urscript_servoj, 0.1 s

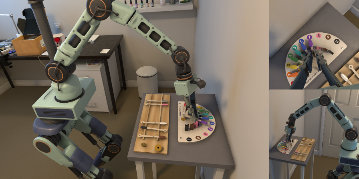R joints 0 39 0 92 -13 36 39, 635 -44 56, 24 -14 -96, -49 -87 0, 14. Torso joints 294. Base. Camera 549 -745 648, -20 82 -54, 98 17 -10
servoj([0.0052, 0.6752, -0.0047, 1.6109, -0.2339, 0.6228, 0.6814])
rq_move(229)
set_torso([0.294])
set_base([0.000, 0.000, 0.0000])

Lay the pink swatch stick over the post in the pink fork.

servoj([0.0057, 0.6707, -0.0040, 1.6103, -0.2332, 0.6278, 0.6800])
rq_move(216)
